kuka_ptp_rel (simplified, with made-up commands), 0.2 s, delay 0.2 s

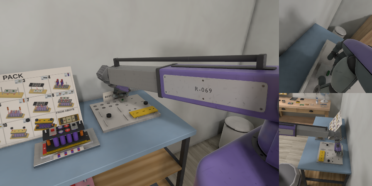R joints -12 79 297 -40 -79 116, 859 41 853, 24 -1 -97, -3 -100 0, 23, tips 17 19 106, 16 78 106, 7 36 87, -9 32 79, -18 32 70. Torso joints 691. Base. Camera -9 408 1317, 79 -45 -42, -50 -87 0

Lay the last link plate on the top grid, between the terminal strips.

PTP_REL {A1 -0.01, A2 -0.72, A3 1.9, A4 -0.10, A5 0.54, A6 0.48}
GRIP(22.9)
